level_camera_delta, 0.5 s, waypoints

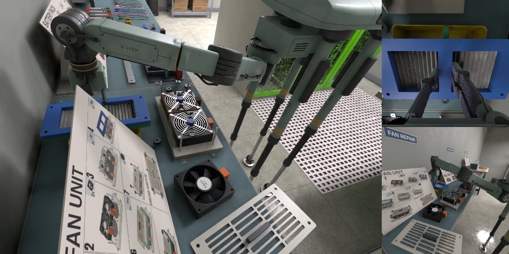R -248 430 481, 0 100 0, -95 0 -31, 27. Base. Camera 513, 7 70 71, 100 -9 0

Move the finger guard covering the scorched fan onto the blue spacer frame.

R501494501500500500512 B500500500
